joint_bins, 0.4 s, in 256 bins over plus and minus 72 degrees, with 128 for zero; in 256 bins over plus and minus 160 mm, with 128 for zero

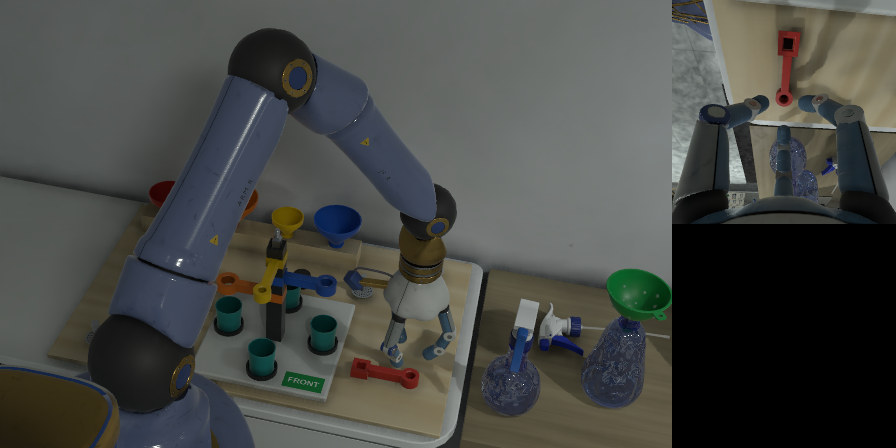R joints 14 41 -27 110 30 37 -35, 418 -252 80, 0 0 -100, 90 -43 0, 39, tips 0 -28 147, 24 14 147, -24 14 147. Torso joints 588. Base. Camera -650 -339 1140, 77 15 -62, 23 -97 5

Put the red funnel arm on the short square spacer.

130 133 130 127 131 124 129 70 128 128 128 128 128 128 128 128 128 128 128 128 128
